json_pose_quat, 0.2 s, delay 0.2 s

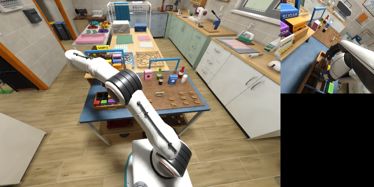R 572 321 152, 1 -2 -100, 0 -100 2, 62, tips 21 25 176, 34 108 178, 9 108 178, -14 57 92, -31 56 84. Base. Camera 18 150 686, 64 -7 -76, -11 -99 0
{"arm": {"position": [0.572, 0.321, 0.152], "rotation": [0.009, 1.000, 0.002, 0.003], "gripper": 0.062, "thumb": [0.021, 0.025, 0.176], "index": [0.034, 0.108, 0.178], "middle": [0.009, 0.108, 0.178], "ring": [-0.014, 0.057, 0.092], "little": [-0.031, 0.056, 0.084]}, "base": [0.000, 0.000, 0.000]}

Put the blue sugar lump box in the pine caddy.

{"arm": {"position": [0.575, 0.307, 0.158], "rotation": [0.010, 1.000, 0.006, 0.002], "gripper": 0.053, "thumb": [0.021, 0.030, 0.176], "index": [0.034, 0.104, 0.178], "middle": [0.009, 0.103, 0.178], "ring": [-0.014, 0.057, 0.093], "little": [-0.030, 0.056, 0.084]}}
